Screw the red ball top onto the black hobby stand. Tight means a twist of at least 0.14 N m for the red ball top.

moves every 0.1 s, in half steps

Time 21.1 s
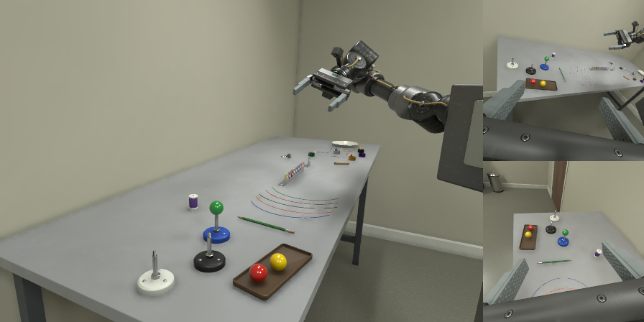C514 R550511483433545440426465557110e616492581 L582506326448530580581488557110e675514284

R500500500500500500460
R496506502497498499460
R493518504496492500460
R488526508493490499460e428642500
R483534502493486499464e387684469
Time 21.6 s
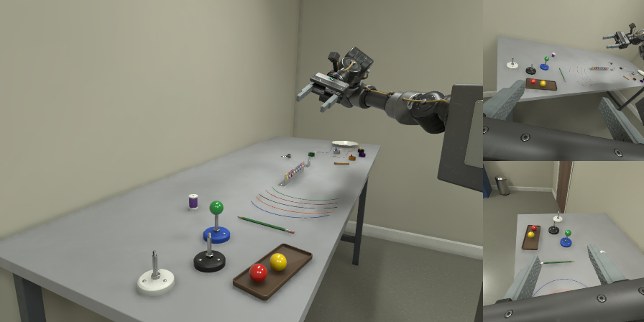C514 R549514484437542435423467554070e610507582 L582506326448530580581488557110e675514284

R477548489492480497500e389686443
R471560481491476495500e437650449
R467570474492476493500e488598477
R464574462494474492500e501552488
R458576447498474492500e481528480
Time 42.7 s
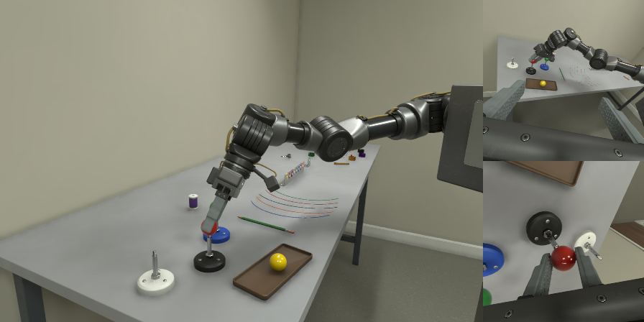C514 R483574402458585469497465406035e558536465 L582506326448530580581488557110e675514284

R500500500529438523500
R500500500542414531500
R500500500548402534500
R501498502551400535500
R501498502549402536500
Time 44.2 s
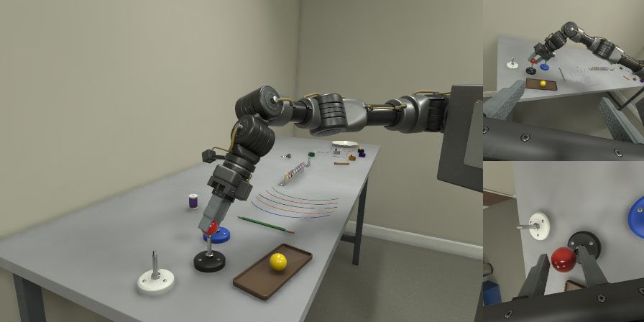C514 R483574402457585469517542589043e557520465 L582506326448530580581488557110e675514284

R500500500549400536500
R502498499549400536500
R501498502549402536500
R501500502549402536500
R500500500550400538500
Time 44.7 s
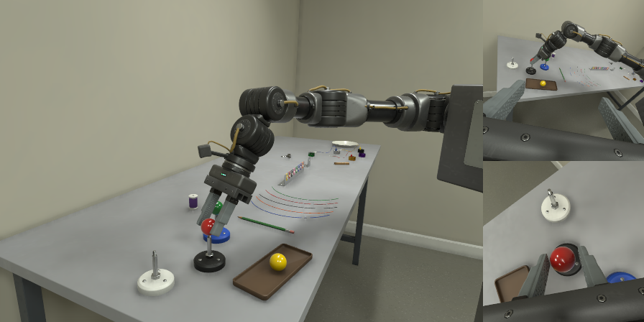C514 R483574402458585468432493573043e557516465 L582506326448530580581488557110e675514284

R500500500552400537500
R500500500545410533489
R502498499523452515500
R501500502496506497500
R500500500472556480500
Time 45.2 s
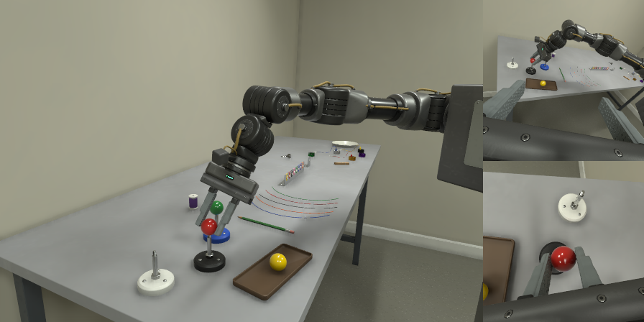C514 R483574402458585469413471539035e557513465 L582506326448530580581488557110e675514284

R498500501458586469500
R498500501451598464500
R498500501448602463497
R500500500448600463500
R500500500448602463500
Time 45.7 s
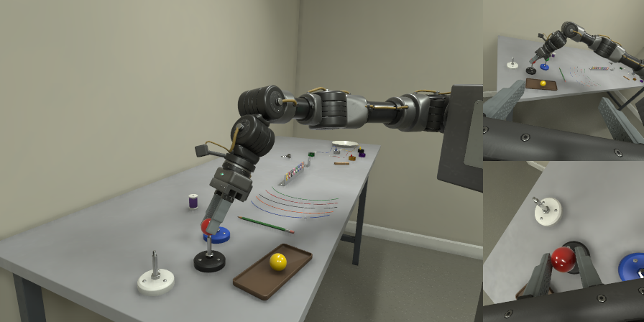C514 R483574402458585469473521594035e557517465 L582506326448530580581488557110e675514284

R500500500448600463500
R500500500448600463500
R500500500449598465500
R500500500449600465500
R500498500449600465500
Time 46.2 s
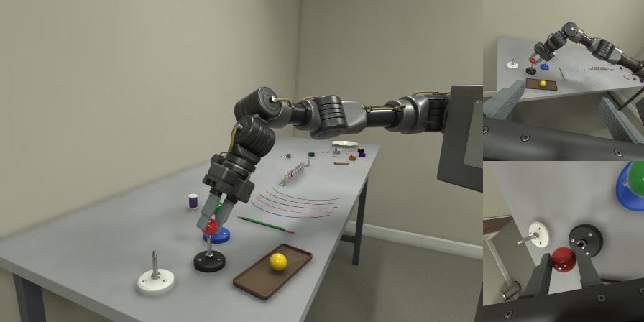C514 R483574402457585469554552567035e557522466 L582506326448530580581488557110e675514284

R500498500451600464500
R500498500448600463500
R500498500448600463500
R498500501449598465500
R498500501451598464500
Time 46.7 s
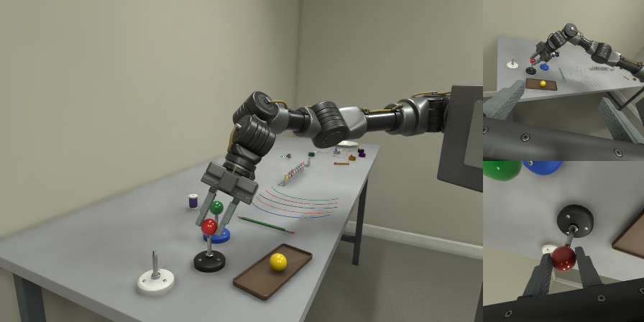C514 R483574402457585469589532467035e557527466 L582506326448530580581488557110e675514284

R498500501450600462500
R498500501448602463497
R498502501449600465500
R498500501449600465500
R498500501448600463500
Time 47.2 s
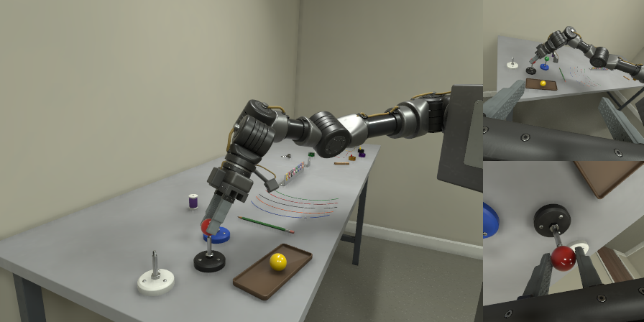C514 R483574402457585469529481406035e558533465 L582506326448530580581488557110e675514284

R498500501452594466500
R500500500469562477500
R500498500487524491500
R500500500
hold
hold
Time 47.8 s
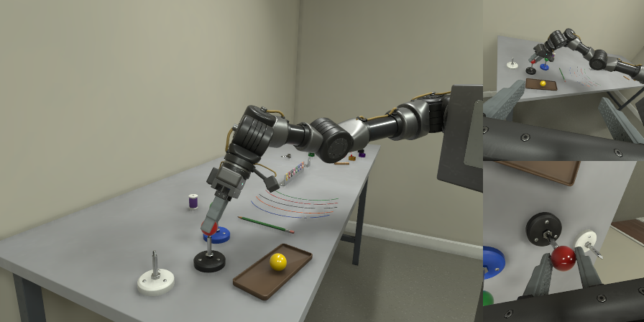C514 R483574402458585469491462408034e559537464 L582506326448530580581488557110e675514284

R500500500505486506509
R500500500515468513500
R500500500531438523500
R500500500544414530500
R501500502548402534500
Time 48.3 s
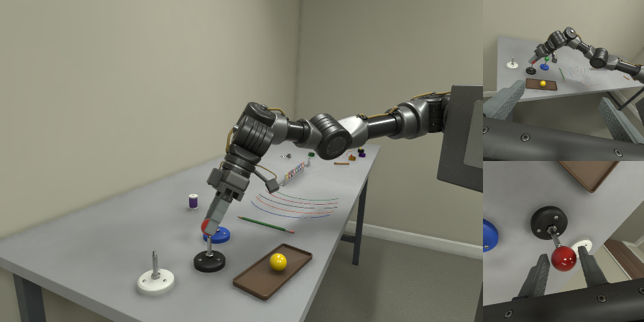C514 R483574402457585469523477405043e558533465 L582506326448530580581488557110e675514284

R501498502549402536500
R501498502549400536500
R500498500549400536500
R500500500549400536500
R502500499552400537500
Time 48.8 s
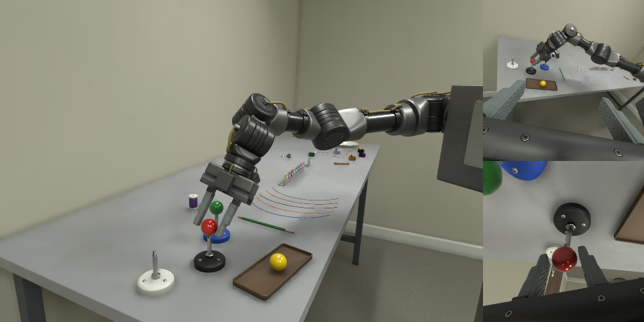C514 R483574402458585468589533469043e557527466 L582506326448530580581488557110e675514284

R500500500552400537500
R500498500549400536500
R501498502549402536500
R501498502549400536500
R500500500549400536500
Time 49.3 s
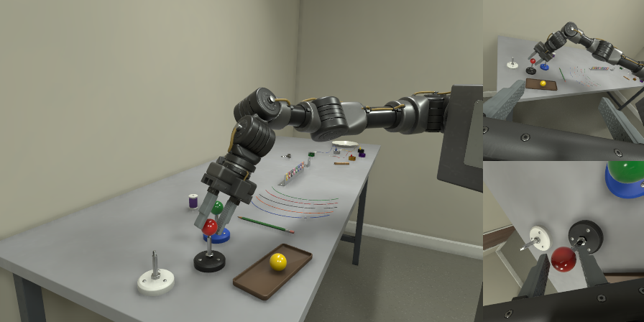C514 R483574402458585469559552562043e557522466 L582506326448530580581488557110e675514284

R500500500549402536500
R500500500549402536500
R500500500549402536500
R500498500549400536500
R501500502549400536500
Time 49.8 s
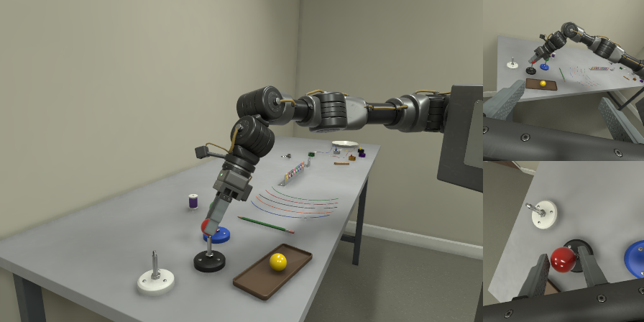C514 R483574402458585468471520593043e557518465 L582506326448530580581488557110e675514284

R500498500549400536500
R500500500550400538500
R502498499550400538500
R501500502545410533489
R500500500523454515500
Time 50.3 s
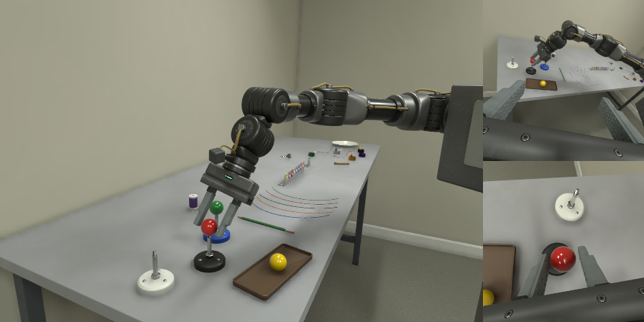C514 R483574402458585469412469536043e557514466 L582506326448530580581488557110e675514284

R500500500496506497500
R500500500472554480500
R498500501458584469500
R498500501451598464500
R500500500448602463497
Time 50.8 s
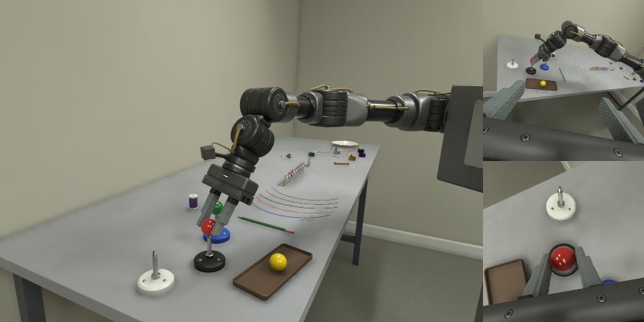C514 R483574402458585469434494575035e557516465 L582506326448530580581488557110e675514284

R501500502448602463500
R501500502450600462500
R500500500450600462500
R500500500448600463500
R498500501449600465500
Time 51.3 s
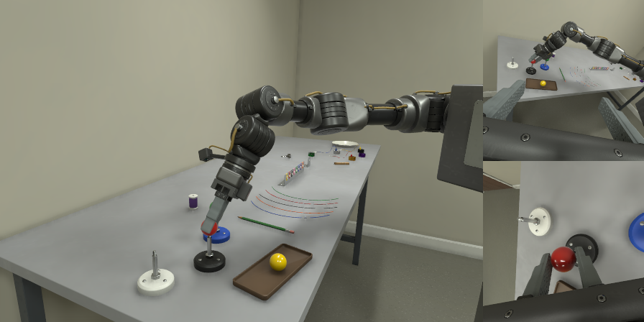C514 R483574402458585469520542589035e557520465 L582506326448530580581488557110e675514284

R498500501449600465500
R498498501449600465500
R498498501449600465500
R498498501448602463500
R498500501448600463500
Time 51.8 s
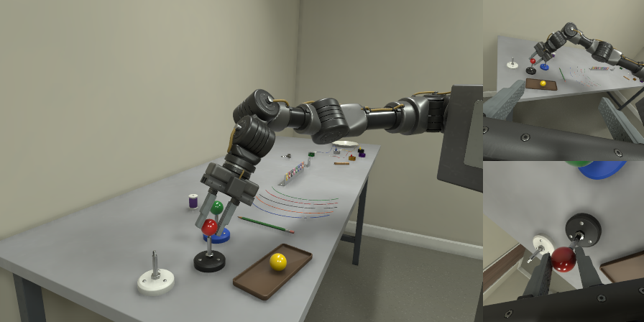C514 R483574402458585469586548515035e557525465 L582506326448530580581488557110e675514284

R498500501449600465500
R500498500451600464500
R500498500449600465500
R498500501449600465500
R498502501448600463500e504520498
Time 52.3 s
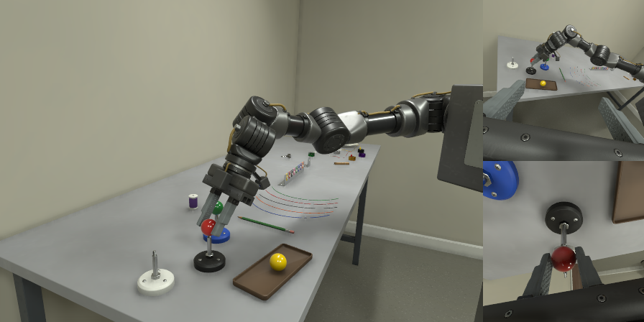C514 R483575402457585469567508427035e557531466 L582506326448530580581488557110e675514284

R498500501448600463500
R498498501448600463500
R498498501452594466500
R498498501470560479500
R499498503488524493500
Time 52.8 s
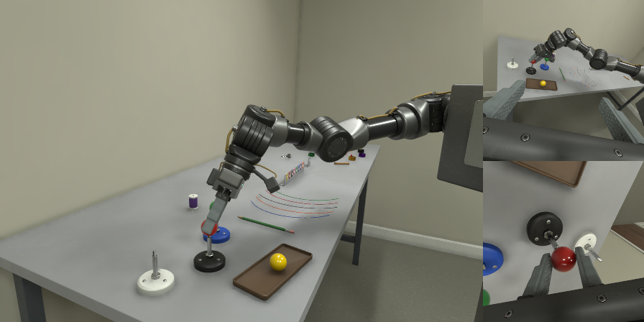C514 R483575402458586469496465406035e559536465 L582506326448530580581488557110e675514284

hold
R500500500498500501500
hold
hold
R499498503507486505509
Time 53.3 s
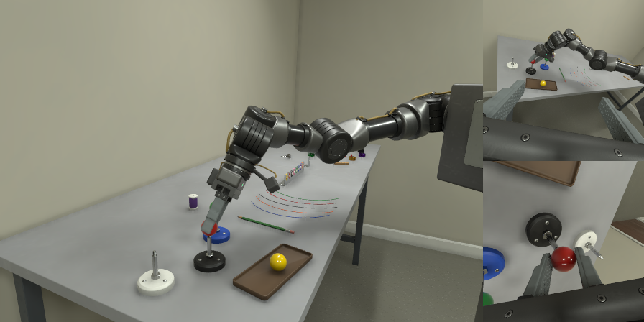C514 R483575402458585469491462408034e559537465 L582506326448530580581488557110e675514284

R499498503517468512500
R501500502531438523500
R500500500542414531500
R500500500548402534500
R500498500549400536500
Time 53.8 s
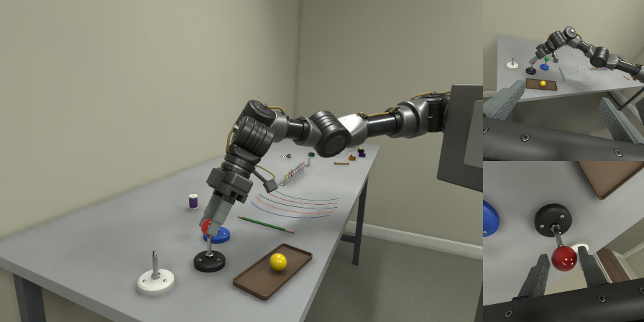C514 R483575402457585469548492413043e558532466 L582506326448530580581488557110e675514284

R502500499549400536500
R500498500549400536500
R500498500552400537500
R501498502552400537500
R503500501549402536500
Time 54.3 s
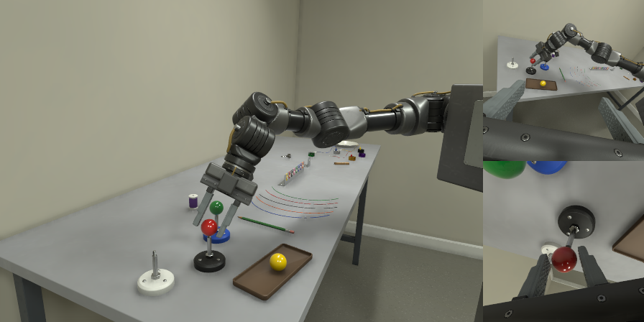C514 R483575402457585469590541488043e557526466 L582506326448530580581488557110e675514284

R500500500549400536500
R500500500549400536500
R500498500549400536500
R501500502552400537500
R500498500550400538500
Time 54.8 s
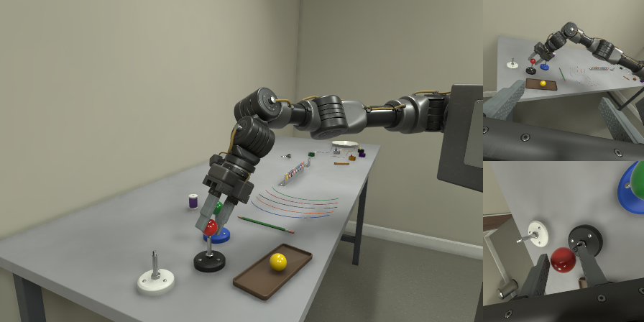C514 R483575402458585468551551569043e557521465 L582506326448530580581488557110e675514284

R500500500549400536500
R500500500549400536500
R502500499551400535500
R502500499549402536500
R500498500549402536500
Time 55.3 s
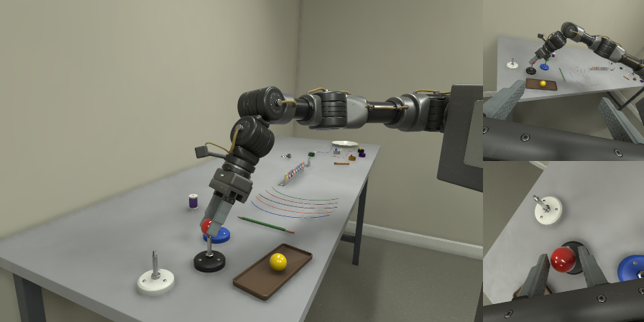C514 R483575402458585468454510588043e557517465 L582506326448530580581488557110e675514284

R499500503550400538500
R500498500549400536500
R501500502545410532489
R502498499523454515500
R500500500496506497500
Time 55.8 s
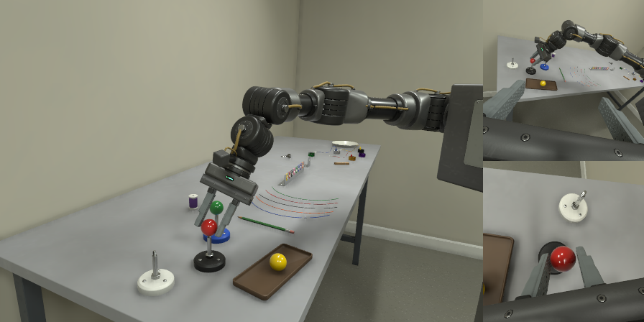C514 R483575402458585469410467529035e557513465 L582506326448530580581488557110e675514284

R500500500472556480500
R498500501458586469500
R498500501451598464497
R498500501449600465500
R500500500449600465500
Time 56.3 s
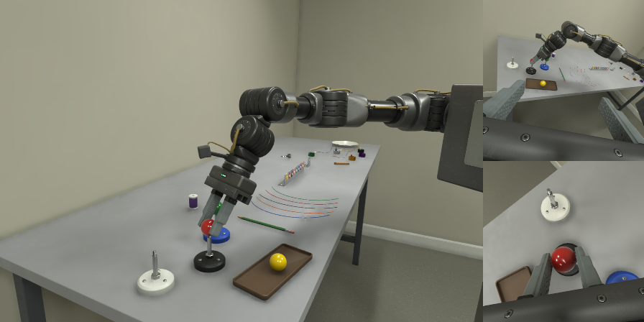C514 R483574402458585469448505585035e557517465 L582506326448530580581488557110e675514284

R501500502448600463500
R500502500448600463500
R500500500450600462500
R498498501448600463500
R500500500449600465500
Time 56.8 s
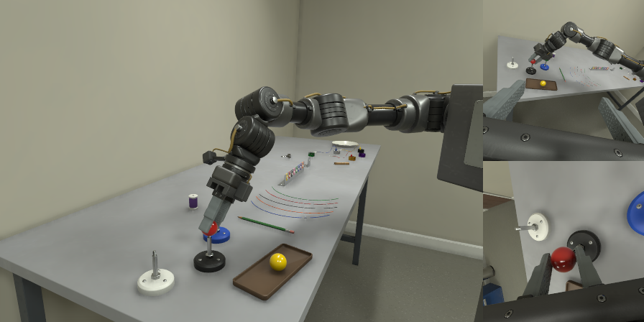C514 R483575402458585469538548579035e557521465 L582506326448530580581488557110e675514284

R499498503449600465500
R498500501449600465500
R500500500451598464500
R500500500449600465500
R500500500448600463500
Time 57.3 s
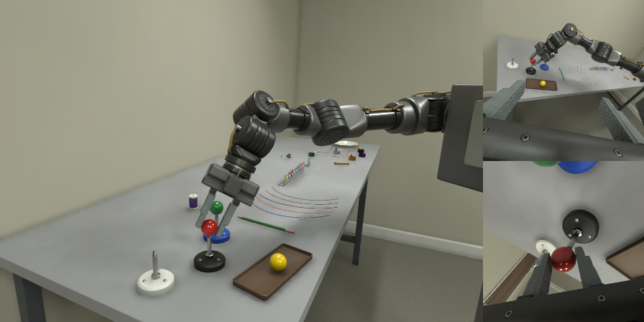C514 R483575402457585469590544495035e557526466 L582506326448530580581488557110e675514284

R498500501448600463500
R498500501450600462507
R498500501450600462500
R498500501448600463500
R499502503448600463500
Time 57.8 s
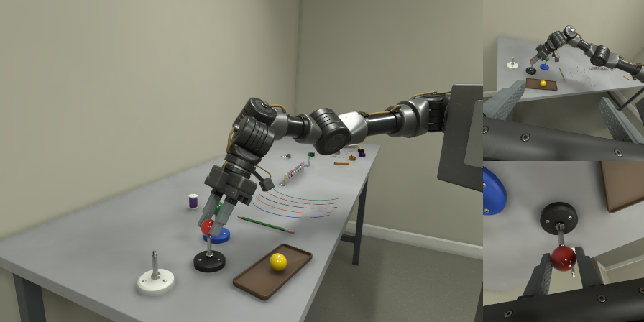C514 R483575402457585469554496416035e558532465 L582506326448530580581488557110e675514284

R501502502449600465500
R501500502453594468500e505526497
R498500501469560477500
R498498501487524491500
hold
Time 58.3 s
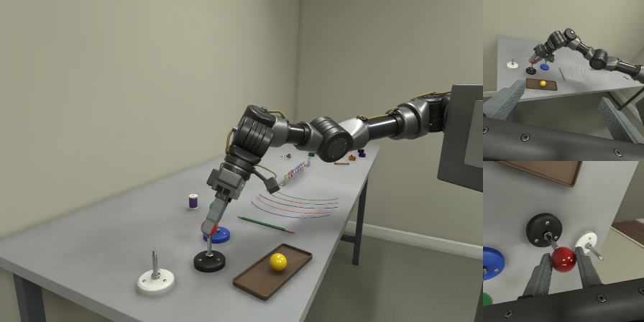C514 R483575402458585469491462408035e559536465 L582506326448530580581488557110e675514284

hold
R499498503500500500500
hold
hold
R501500502
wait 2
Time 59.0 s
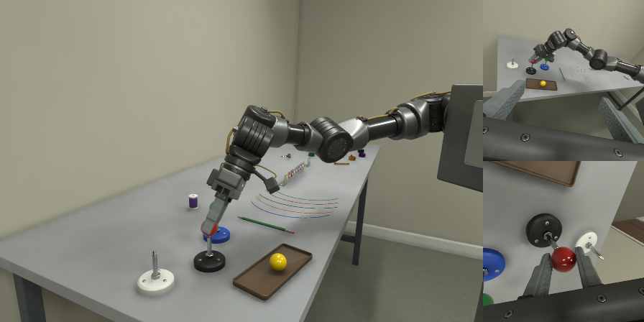C514 R483575402458585469490462408034e559536465 L582506326448530580581488557110e675514284

hold
R499500503507484505510
R499498503515466513509
R499498503531438523500
R502500499543414532500
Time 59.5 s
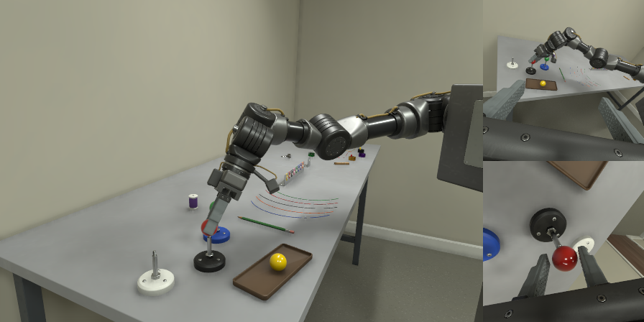C514 R483575403458585469522477405043e558535465 L582506327448530580581488557110e675514284

R501500497549402536500
R500500500551400535500
R500498500551400535500
R501498502549400536500
R500498500549400536500
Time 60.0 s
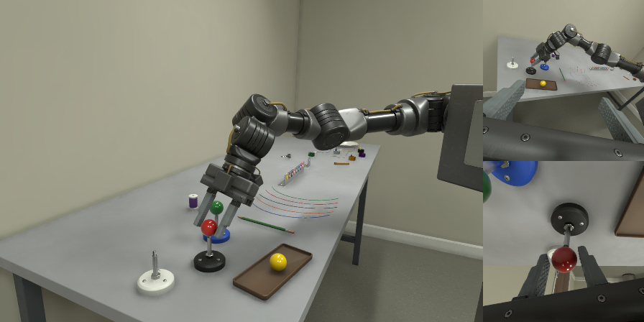C514 R483575402457585469587529460043e557528466 L582506326448530580581488557110e675514284

R500500500549400536500
R500500500550400538500
R501500502550400538500
R501498502551400535500
R500498500551400535500
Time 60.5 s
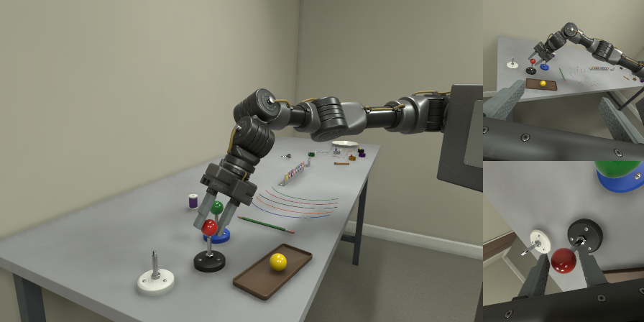C514 R483575402458585469566553554043e557523466 L582506326448530580581488557110e675514284

R502500499549400536500
R500500500549400536500
R501500502549402536500
R500498500550400538500
R501500502550400538500
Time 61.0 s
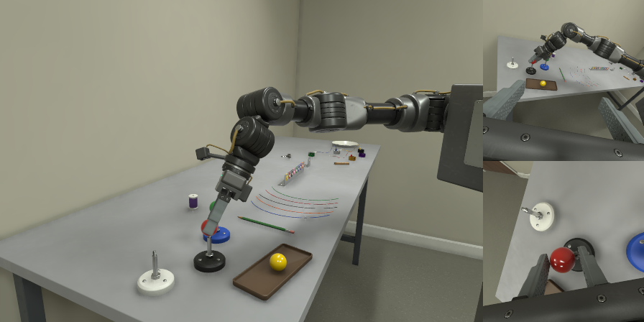C514 R483575402458585469480525595043e557519465 L582506326448530580581488557110e675514284

R500498500549400536500
R500500500549400536500
R502500499549400536500
R500500500552400537500
R500500500545410533489
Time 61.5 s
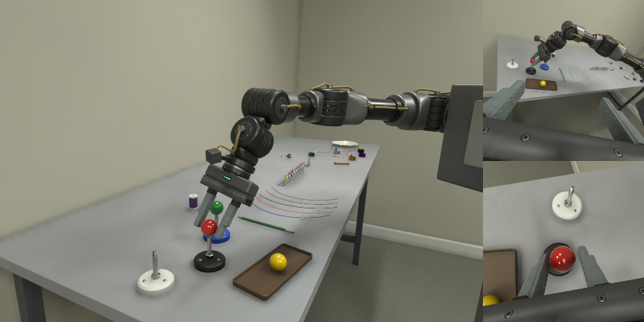C514 R483575402458585469414473543043e557514465 L582506326448530580581488557110e675514284

R500498500521454516500
R501500502496506497500
R500500500472556480500
R500500500458586469500
R500500500451598464500
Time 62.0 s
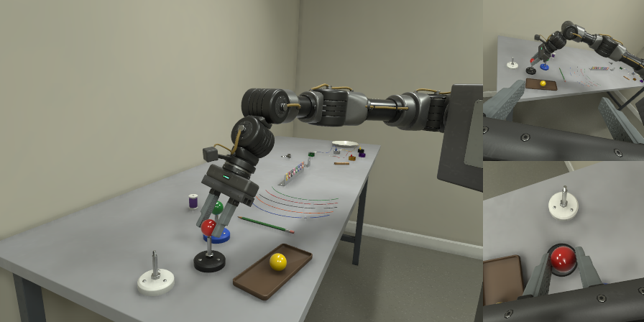C514 R483575402458585469428489569035e557515465 L582506326448530580581488557110e675514284

R500500500450600462497
R500500500448600463500
R500500500449600465500
R498500501449600465500
R498500501448600463500
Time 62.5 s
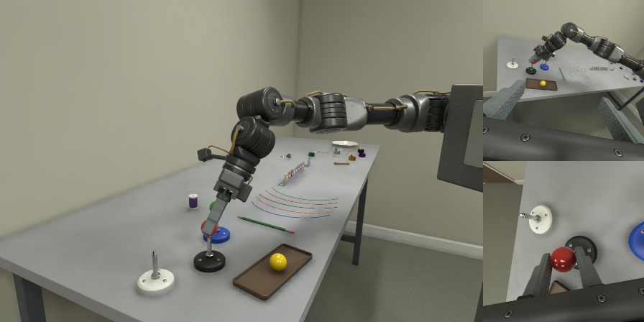C514 R483575402457585469511539591035e557519465 L582506326448530580581488557110e675514284

R499500503448600463500
R500500500449600465500
R499498503449600465500
R501500502449598465500
R500500500448600463500
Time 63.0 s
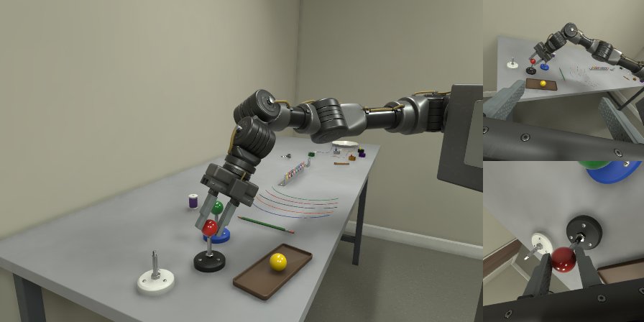C514 R483575402457585469583551524035e557524466 L582506326448530580581488557110e675514284

R500500500450600462500
R500500500450600462500
R498500501451600464500
R498502501449598465500
R498500501448600463500
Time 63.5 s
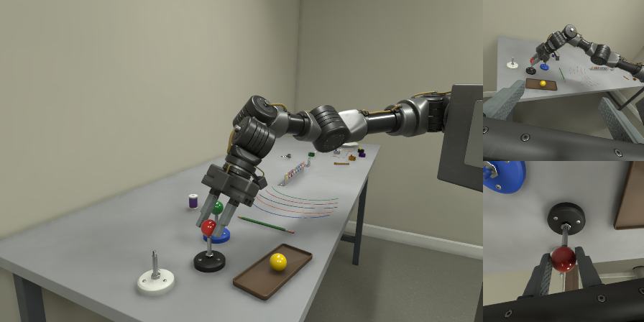C514 R483575402457585469574513434035e557529466 L582506326448530580581488557110e675514284

R498500501448600463500
R498500501448600463500
R498498501448600463500
R499500503452594466500
R499500503470562479500
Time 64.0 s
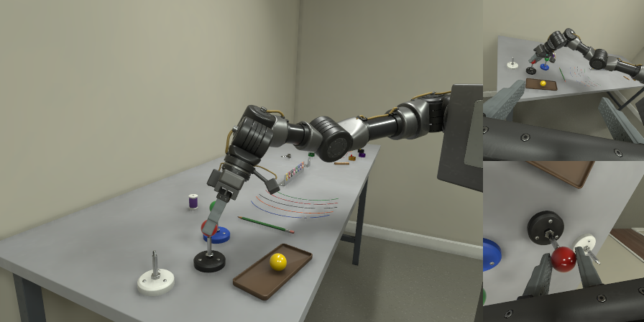C514 R483575402458585469496464407035e558536465 L582506326448530580581488557110e675514284

hold
R501498502497504499500
hold
hold
R501500502500500500500
hold
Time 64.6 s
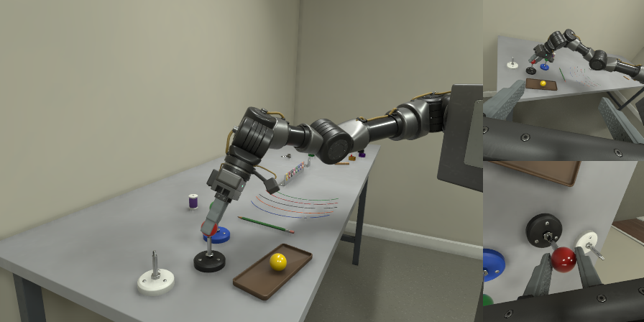C514 R483575402458585470490462408034e559537465 L582506326448530580581488557110e675514284

hold
hold
R499498503507482505509
R499498503515464513500
R499498503531436523500
R502500499543414532500
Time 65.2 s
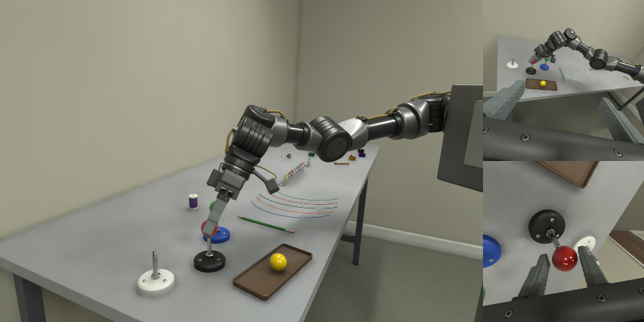C514 R483575403458585469514472405043e558535465 L582506326448530580581488557110e675514284

R502500499549402536500
R502500499549400536500
R500498500549400536500
R500498500549400536500
R501500502549402536500
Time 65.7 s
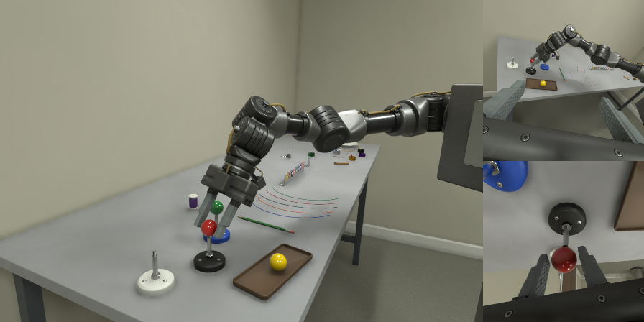C514 R483575402458585468584524451043e557529466 L582506326448530580581488557110e675514284

R501500502552400537500
R500500500552400537500
R500498500549400536500
R500500500549400536500
R501498502549400536500
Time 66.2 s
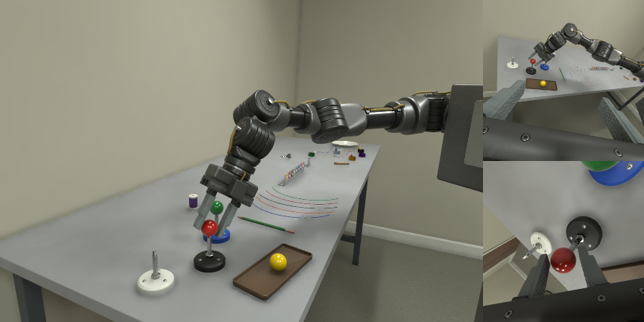C514 R483575402458585468572553546043e557524466 L582506326448530580581488557110e675514284

R500500500549402536500
R500500500549400536500
R502500499549400536500
R501498502550400538500
R501498502550400538500
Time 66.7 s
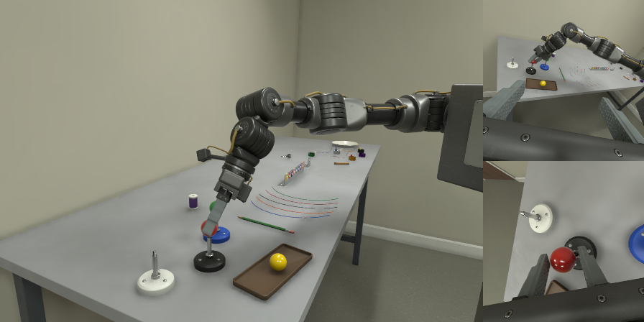C514 R483575402458585468498534594043e557519466 L582506326448530580581488557110e675514284

R500500500549400536500
R499500498549402536500
R502500499549402536500
R502500499552400537500
R499498503545408533489
